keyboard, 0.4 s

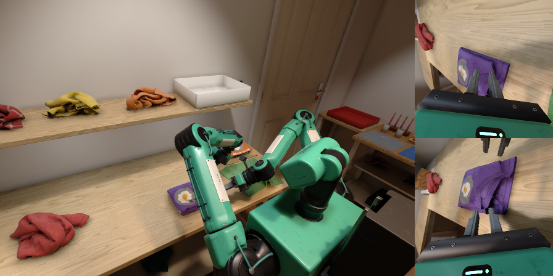R 114 679 702, -78 62 4, 49 57 66, 22. L 43 672 825, -60 74 -31, 66 68 32, 21. Base. Camera 757, 3 51 86, 100 -7 0

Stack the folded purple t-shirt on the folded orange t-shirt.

R> d1 r6 s6 k4 e12 l3 z4 L> a10 r6 w4 i3 e11 l9 z5
